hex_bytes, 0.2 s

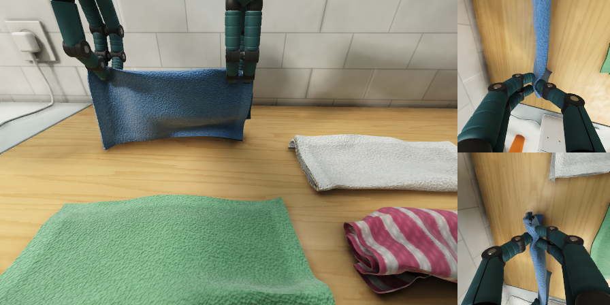R 17 58 318, 0 97 23, 0 23 -97, 2, tips 0 -10 144, 12 9 145, -12 10 145. L -183 50 312, -8 97 24, -1 24 -97, 0, tips 0 11 146, 12 -6 147, -12 -6 148. Base. Head 0 33. Camera 1062, 0 54 84, 100 0 0

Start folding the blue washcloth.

7FF8A683A83A800801FFF80080080080080080080080080080689983F838804818FFF800800800800800800800800800800800800800800
